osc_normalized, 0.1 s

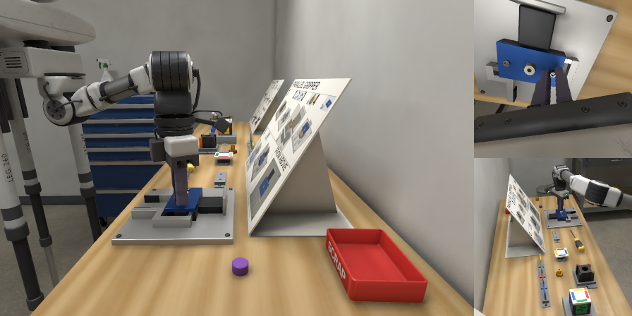R 746 -329 856, 0 0 -100, 58 -81 0, 9. Base. Camera 936 -767 1065, -18 94 -28, 98 18 -1

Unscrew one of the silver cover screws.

[-0.001, 0.007, -0.005, 0.004, 0.008, 0.354, 1.00, 0.000, 0.000, 0.000]
